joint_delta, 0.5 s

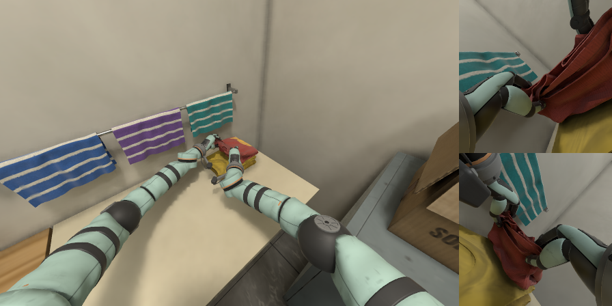R joints 88 -5 -80 34 -6 -61 127, 720 151 838, 76 10 -64, 64 8 77, 4, tips 13 32 104, 18 48 106, 4 48 106. L joints 58 39 -31 55 -27 4 77, 796 251 839, 73 -23 -64, -61 19 -77, 3, tips 16 -33 103, 18 -50 106, 3 -48 105. Torso joints 159. Base. Head 14 26. Camera 210 24 1282, 74 22 -63, 24 -97 -6

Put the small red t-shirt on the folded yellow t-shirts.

R485469496480483491516496t501510497i499493497m500495498 L454506532531493512479497t499484493i499516494m500508496 B500500500 E500500
